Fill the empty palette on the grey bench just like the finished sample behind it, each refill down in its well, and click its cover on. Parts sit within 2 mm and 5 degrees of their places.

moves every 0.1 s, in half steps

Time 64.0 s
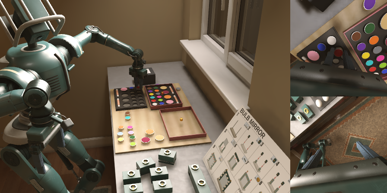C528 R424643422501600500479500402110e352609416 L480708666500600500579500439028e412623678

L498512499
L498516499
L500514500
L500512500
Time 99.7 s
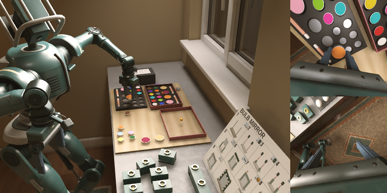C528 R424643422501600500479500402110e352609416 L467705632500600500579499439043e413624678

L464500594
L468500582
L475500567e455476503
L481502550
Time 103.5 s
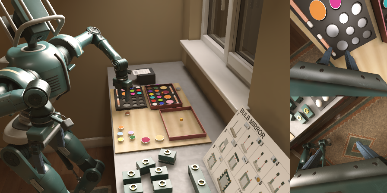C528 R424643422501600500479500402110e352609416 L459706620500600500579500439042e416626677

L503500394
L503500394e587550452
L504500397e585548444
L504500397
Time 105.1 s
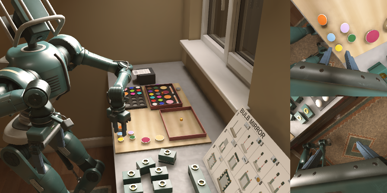C528 R424643422500600500479500402110e352609416 L461707540500600500579500439042e462656615

L500514500
L500508500
hold
hold
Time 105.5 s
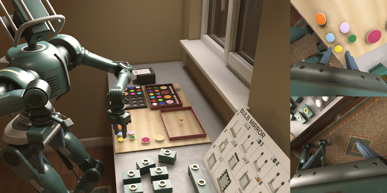C528 R424643422501600500479500402110e352609416 L461709540500600500579500439042e462657615

hold
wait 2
L500512500
L499524502
L499528502
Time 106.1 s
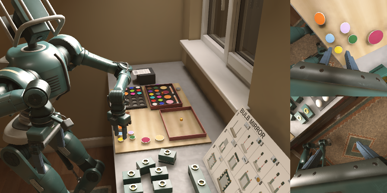C528 R424643422501600500479500402110e352609416 L461711540501600500579500439042e461658615

L500524500
L501516498
L500510500500500500484
hold
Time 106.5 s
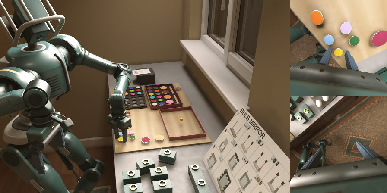C528 R424643422501600500479500402110e352609416 L461715540501600500579500439039e461659615

L500502500
L500502500
hold
hold
L500502500500500500497
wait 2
L500490500
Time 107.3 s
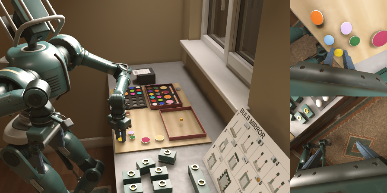C528 R424643422501600500479500402110e352609416 L461715540500600500579500439028e461659615

L500478500
L500472500
L502472504
L507470526
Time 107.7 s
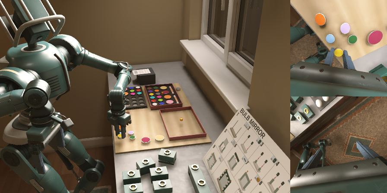C528 R424643422501600500479500402110e352609416 L461709541501600500579499439028e462657615

L511472553
L516480580
L520488597
L522496608
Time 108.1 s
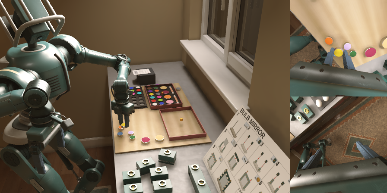C528 R424643422501600500479500402110e352609416 L465705559501600500579499439028e459652632

L521500610501500503500
L520500607
L521500605
L520500607
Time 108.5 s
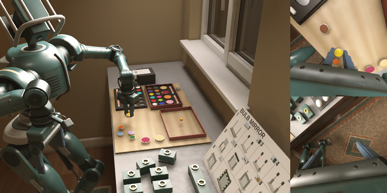C528 R424643422501600500479501402110e352609416 L470705583500600500579500439028e448646652

L520500607
L521500605
L523502606
L522500608
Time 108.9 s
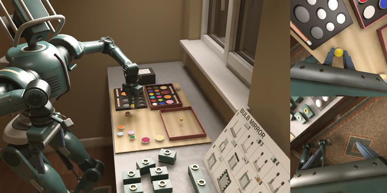C528 R424643422501600500479500402110e352609416 L475705607500600500579500439028e434638667

L523500606
L521500605
L520500604
L520500597
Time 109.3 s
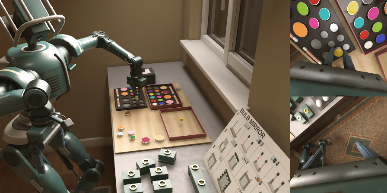C528 R424643422501600500479500402110e352609416 L480705630500600500579500439028e423630674

L519500584
L516500570
L510502554
L505508529
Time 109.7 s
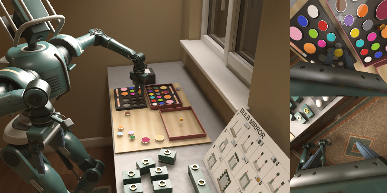C528 R424643422501600500479500402110e352609416 L483706644500600500579500439028e418627676

L502514508
L501514498
L501508498
hold
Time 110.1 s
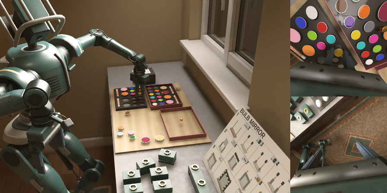C528 R424643422501600500479500402110e352609416 L483708644500600500579500439028e419628676

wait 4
L499508502
L499516502
L499516502
L500514500
